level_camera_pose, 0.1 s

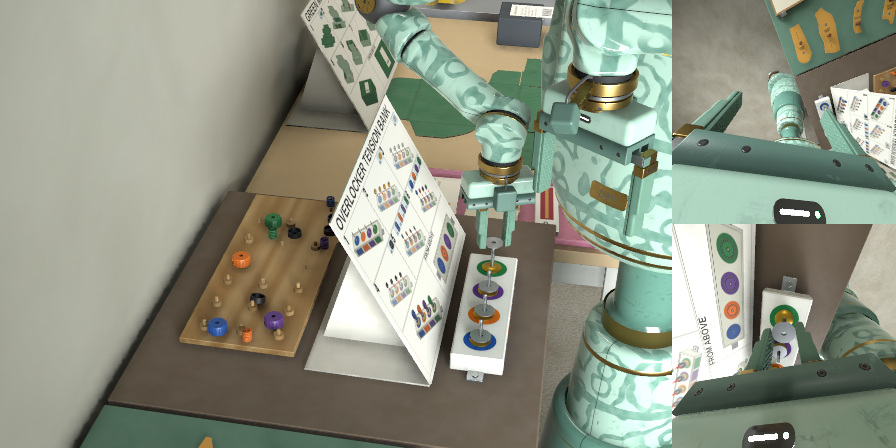R 253 992 1542, 0 100 0, 98 0 18, 31. L 264 612 1025, 0 100 0, -66 0 75, 110. Base. Camera 1080, 0 53 85, 100 1 0
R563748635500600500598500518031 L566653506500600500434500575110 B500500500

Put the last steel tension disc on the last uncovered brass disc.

R564748635500600500598500518022
